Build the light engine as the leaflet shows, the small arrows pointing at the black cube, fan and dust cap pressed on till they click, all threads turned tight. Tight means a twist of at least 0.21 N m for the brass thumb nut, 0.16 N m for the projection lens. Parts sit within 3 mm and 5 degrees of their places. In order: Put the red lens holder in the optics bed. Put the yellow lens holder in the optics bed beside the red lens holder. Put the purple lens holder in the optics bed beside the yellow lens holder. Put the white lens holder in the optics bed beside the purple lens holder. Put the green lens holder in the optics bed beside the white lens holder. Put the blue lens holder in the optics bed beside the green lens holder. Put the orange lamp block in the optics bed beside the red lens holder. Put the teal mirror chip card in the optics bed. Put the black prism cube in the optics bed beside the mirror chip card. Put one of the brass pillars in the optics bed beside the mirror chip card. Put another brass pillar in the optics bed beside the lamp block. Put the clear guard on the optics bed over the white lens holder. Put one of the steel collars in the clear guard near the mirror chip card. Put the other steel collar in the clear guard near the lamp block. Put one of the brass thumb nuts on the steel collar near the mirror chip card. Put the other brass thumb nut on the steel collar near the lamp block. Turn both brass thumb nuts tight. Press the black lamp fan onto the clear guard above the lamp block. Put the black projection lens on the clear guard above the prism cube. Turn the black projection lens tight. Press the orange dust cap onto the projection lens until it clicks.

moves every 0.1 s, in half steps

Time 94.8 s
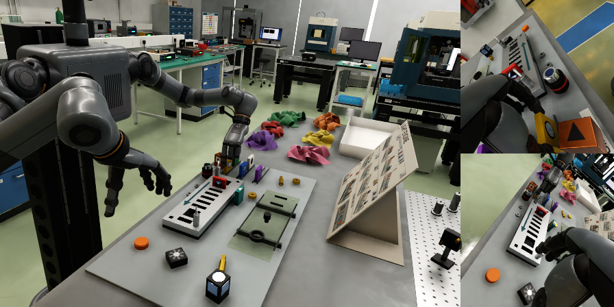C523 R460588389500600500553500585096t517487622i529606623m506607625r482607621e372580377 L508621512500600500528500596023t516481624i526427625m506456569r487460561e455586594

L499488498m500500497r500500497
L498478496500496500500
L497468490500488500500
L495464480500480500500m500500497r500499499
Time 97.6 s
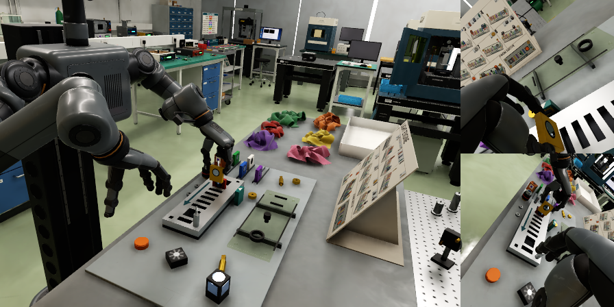C523 R460588389500600500553500585096t517487622i529606623m506607625r482607621e372580377 L499607466500600500404500529024t518481623i526427625m506455563r486458556e476593558

L499536494500494500500
L499528498
L498516501
hold
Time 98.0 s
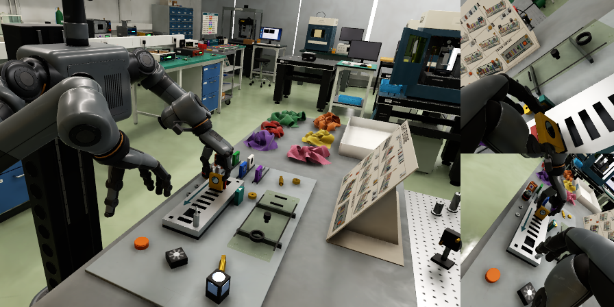C523 R460588389500600500553500585096t517487622i529606623m506607625r482607621e372580377 L499612466500600500404500528024t518481623i526427625m506455563r486458556e474595558

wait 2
L500502500
L500504500502500499500
L500506500
L499506498502500499500
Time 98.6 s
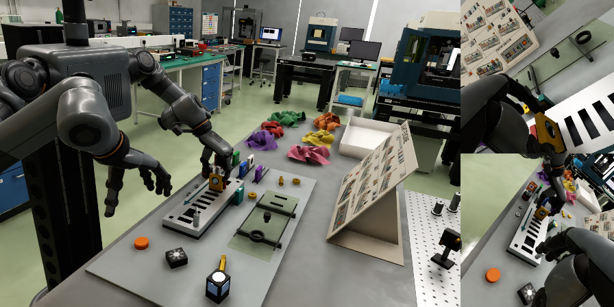C523 R460588389500600500553500585096t517487622i529606623m506607625r482607621e372580377 L499613466500600501404500528024t518481623i526427625m506455563r486458556e474595558

L500508500
L500508500
L500506500
L500504500t502481496
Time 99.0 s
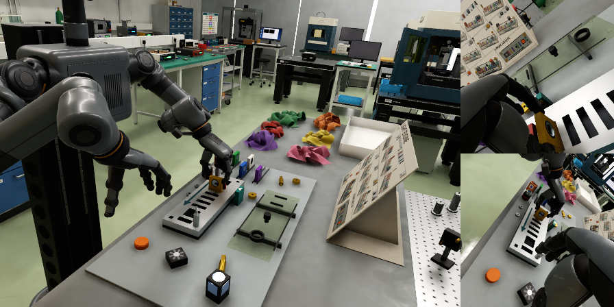C523 R460588389500600500553500585096t517487622i529606623m506607625r482607621e372580377 L499614466500600502404500528024t518481623i526427625m506455563r486458556e474595558

hold
hold
hold
L500508500
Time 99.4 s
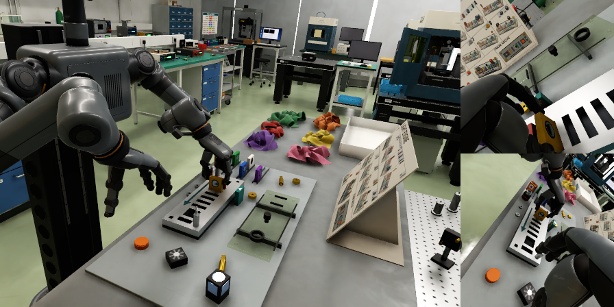C523 R460588389500600500553500585096t517487622i529606623m506607625r482607621e372580377 L499615466500600501404500528023t517481623i526427625m506455563r486458556e474595558

L500514500
L498516501
L498516501t503486498i499514497
L500510500t501495499i500505499
